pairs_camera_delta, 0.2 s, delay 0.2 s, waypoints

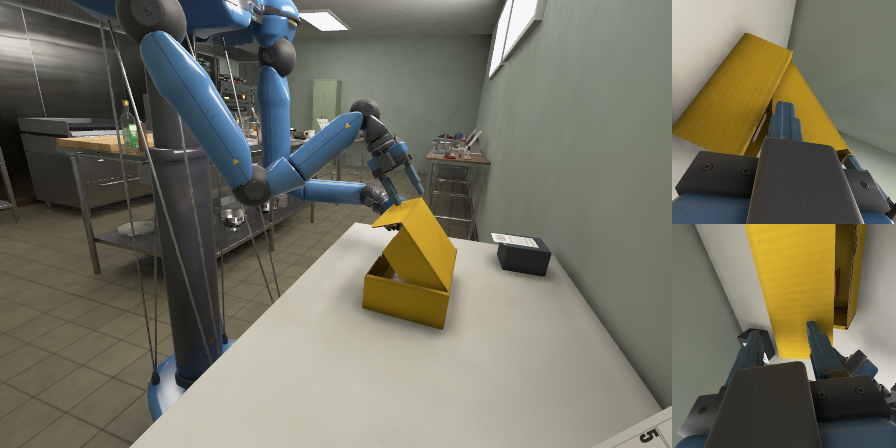R 178 -72 808, 49 87 6, -79 40 47, 53. L 224 16 904, 50 49 -71, 29 -87 -40, 0. Base. Camera 400, 5 -95 -32

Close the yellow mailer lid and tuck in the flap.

R: position x=+2 y=+8 z=+1 rotation rx=-0.1 ry=+0.1 rz=-0.2 | L: position x=-1 y=+20 z=+5 rotation rx=+0.0 ry=+0.0 rz=+0.1 grip=+1 | base forward=+1 left=+0 turn_left=+0.0
